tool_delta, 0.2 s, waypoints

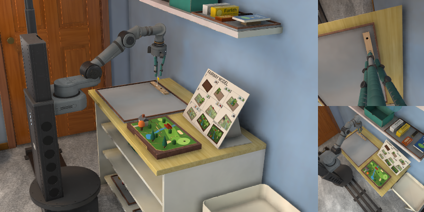R -7 872 2573, -4 100 8, 57 -4 82, 24. Base. Camera 975, 0 39 92, 100 0 0

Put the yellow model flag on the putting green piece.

R498499502500500500500 B500500500
